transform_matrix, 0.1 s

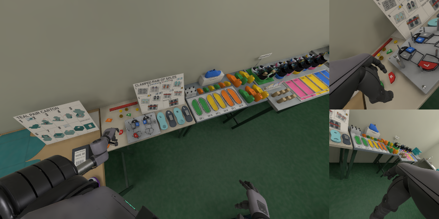R 296 -373 251, 0 0 -100, 100 0 0, 96, tips 15 -12 123, 26 105 124, 5 106 125, -16 106 122, -40 102 103. L 179 451 93, 0 -1 -100, -79 -61 1, 33, tips 15 -14 124, 23 -79 126, 5 -43 74, -11 -40 66, -27 -37 59. Base. Head 32 64. Camera 213 33 949, 37 23 -90, 53 -85 0
right matrix: 0.000 1.000 0.000 0.296 1.000 0.000 0.000 -0.373 0.000 0.000 -1.000 0.251; gripper: 0.096; thumb: 0.015 -0.012 0.123; index: 0.026 0.105 0.124; middle: 0.005 0.106 0.125; ring: -0.016 0.106 0.122; little: -0.040 0.102 0.103
left matrix: 0.612 -0.791 0.001 0.179 -0.791 -0.612 -0.011 0.451 0.009 0.006 -1.000 0.093; gripper: 0.033; thumb: 0.015 -0.014 0.124; index: 0.023 -0.079 0.126; middle: 0.005 -0.043 0.074; ring: -0.011 -0.040 0.066; little: -0.027 -0.037 0.059
base: 0.000 0.000 0.000
head: 0.557 1.116

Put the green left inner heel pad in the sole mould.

left matrix: 0.877 -0.481 0.000 0.175 -0.481 -0.877 -0.003 0.491 0.001 0.003 -1.000 0.065; gripper: 0.032; thumb: 0.014 -0.013 0.124; index: 0.024 -0.079 0.126; ring: -0.011 -0.040 0.065; little: -0.027 -0.037 0.060
